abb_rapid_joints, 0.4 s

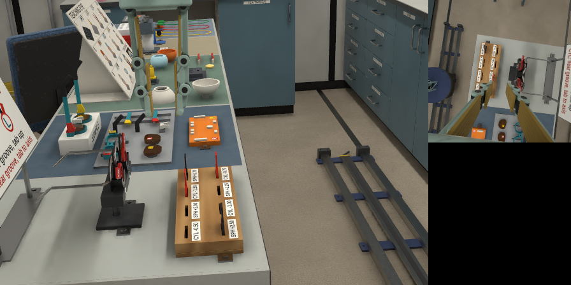R joints -14 40 87 8 51 99, 863 244 201, 1 11 -99, 100 0 1, 40. Torso joints 146. Camera 797 1206 512, -2 -92 -38, -100 4 -5
MoveAbsJ [-14.0,39.8,87.1,7.7,51.0,99.4], vmax, fine, tool0;
g_MoveTo 40.1;
Set_torso [146.4];

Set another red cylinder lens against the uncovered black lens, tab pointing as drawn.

MoveAbsJ [-18.8,36.5,92.9,0.2,50.5,108.7], vmax, fine, tool0;
g_MoveTo 40.0;
